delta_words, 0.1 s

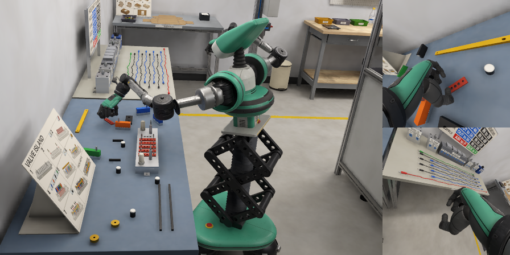R 185 674 2448, -1 100 -1, -90 0 44, 12, tips 17 27 106, 17 66 108, 6 43 74, -10 40 66, -21 40 59. L -372 870 1840, 0 100 0, 77 0 64, 18, tips 17 -24 106, 17 -70 108, 6 -43 74, -10 -40 66, -22 -39 59. Base. Camera 897, 3 44 90, 100 -7 0

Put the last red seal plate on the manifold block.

R near 1 open 1t500500500i500500500m500500500r500499500l500500500 L right 1 down 5 away 8 ccw 2 open 1t500500500m500500500r500500500l500500500 B500500500
